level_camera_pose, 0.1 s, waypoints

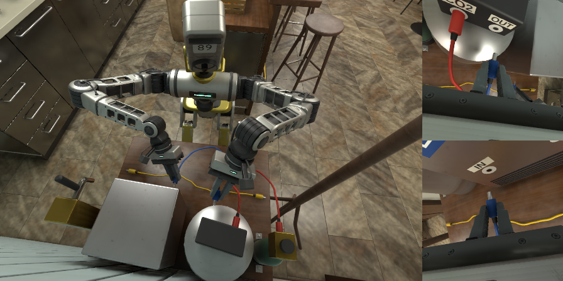R -125 698 254, 28 78 -56, -89 42 15, 16. L 25 543 150, -35 84 -42, -93 -26 26, 16. Base. Camera 838, 1 86 51, 100 -1 0
R469675314528578444411542515016 L506636287465584458407474526016 B500500500

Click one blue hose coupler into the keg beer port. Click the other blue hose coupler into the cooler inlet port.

R467675311528578444411542515000 L507636284465584458407474526000
